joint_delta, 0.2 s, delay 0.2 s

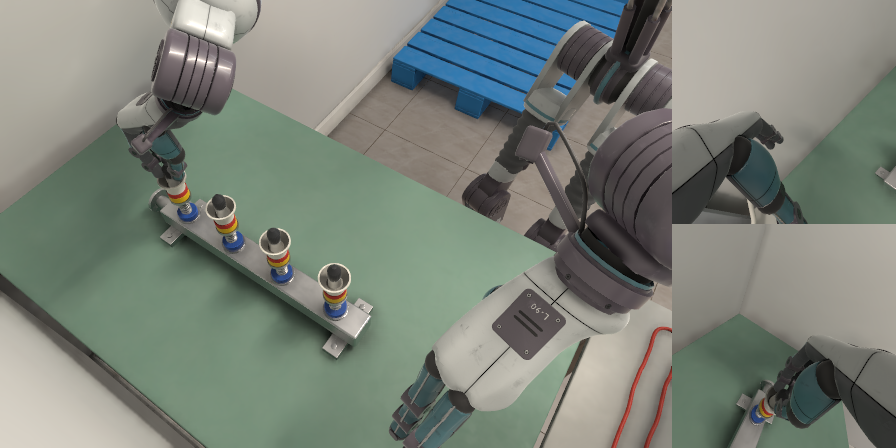R joints 100 42 -95 90 54 -100 124, 784 -307 187, 1 1 -100, 26 -97 -1, 9, tips 20 40 153, 34 70 155, 9 68 153. L joints 66 43 -34 112 43 -95 39, 729 242 323, 0 0 -100, -100 0 0, 119, tips 21 13 152, 30 -130 154, 6 -130 154. Torso joints 522. Base. Camera 900 271 794, -35 -43 -83, -77 64 -2

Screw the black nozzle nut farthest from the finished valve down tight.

R527442467401624419687502t500499500i500502500m500501500 L502499500502500498501500 B500500500
